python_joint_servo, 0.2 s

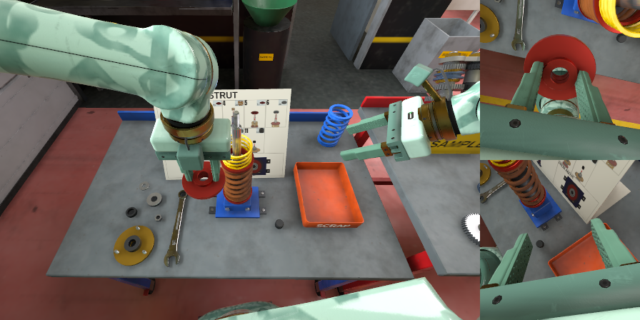R joints 91 96 -91 132 118 -49 -17, 399 -294 315, 41 57 -71, 82 -58 1, 70. L joints 118 15 -106 113 129 -88 109, 376 18 310, 1 1 -100, -17 -98 -1, 39. Torso joints 317. Base. Head -10 53. Camera 147 -13 644, 59 -11 -80, -17 -98 0
right.servo_j([1.592, 1.684, -1.592, 2.296, 2.064, -0.853, -0.295])
right.gripper.move(0.070)
left.servo_j([2.054, 0.265, -1.844, 1.978, 2.257, -1.534, 1.908])
left.gripper.move(0.039)
torso.move(0.317)
base.move(0.000, 0.000, 0.000)
head.move(-0.176, 0.924)

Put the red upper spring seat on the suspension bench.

right.servo_j([1.579, 1.686, -1.576, 2.298, 2.067, -0.853, -0.294])
left.servo_j([1.950, 0.272, -1.905, 2.023, 2.084, -1.467, 1.948])
left.gripper.move(0.000)
torso.move(0.316)
head.move(-0.173, 0.926)
